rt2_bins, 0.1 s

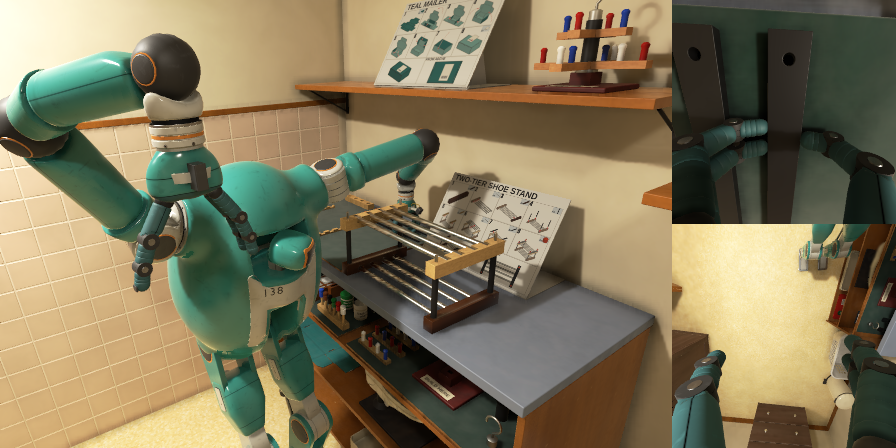R 400 -308 1252, 0 0 -100, -1 100 0, 126, tips 0 -75 146, 12 74 147, -12 74 147. L -57 703 849, 0 0 -100, -19 -98 0, 30, tips 0 24 130, 12 -23 131, -12 -23 130. Base. Camera 896 -510 1485, -70 62 -36, 68 73 -4

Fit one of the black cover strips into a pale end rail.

0 128 128 128 128 128 128 0 128 128 128 128 128 128 128 128 128 128 128 128 128 128 128 227 128 127 127 128 128 128 128 128 128 128 128 128
